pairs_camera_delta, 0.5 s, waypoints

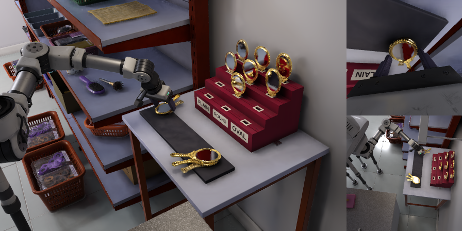R -34 -39 1346, 30 51 80, -85 -23 47, 70. Base. Camera 738, -8 -83 -55

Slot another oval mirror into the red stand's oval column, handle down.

position x=+4 y=-25 z=-22 rotation rx=-0.8 ry=-0.5 rz=-1.8 grip=-8 | base forward=+0 left=+0 turn_left=+0.0
